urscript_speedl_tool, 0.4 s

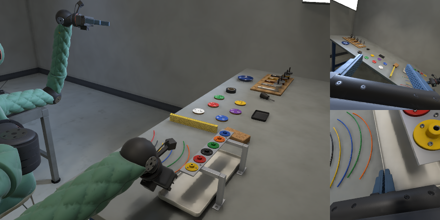R 14 527 631, 33 81 48, 82 0 -57, 3. L -314 152 1407, 98 7 -18, -16 -15 -97, 110. Camera 1408, 1 41 91, 100 -2 0

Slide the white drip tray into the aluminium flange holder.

speedl(in_tool([-0.010, 0.000, 0.014, -0.01, 0.00, -0.01]), a=5) # right
rq_move(209) # right
speedl(in_tool([0.000, 0.000, 0.000, 0.00, 0.00, 0.00]), a=5) # left
rq_move(0) # left
